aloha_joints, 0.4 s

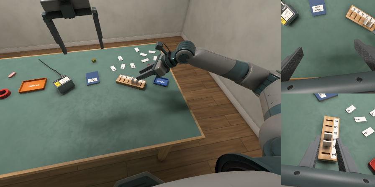R joints 53 54 -57 118 71 -54 2, 623 -164 96, 42 58 -69, 81 -59 0, 37. L joints 108 20 -90 84 -74 97 -115, 637 63 289, 0 0 -100, 0 -100 0, 128. Torso joints 658. Camera 129 -23 577, 60 -17 -78, -28 -96 0
[1.882, 0.344, -1.579, 1.469, -1.290, 1.695, -2.001, 1.00, 0.926, 0.951, -0.995, 2.064, 1.231, -0.951, 0.041, 0.29, 0.658]

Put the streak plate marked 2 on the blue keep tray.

[1.882, 0.344, -1.579, 1.469, -1.290, 1.695, -2.000, 1.00, 0.867, 0.925, -1.017, 2.023, 1.173, -0.897, 0.016, 0.29, 0.658]
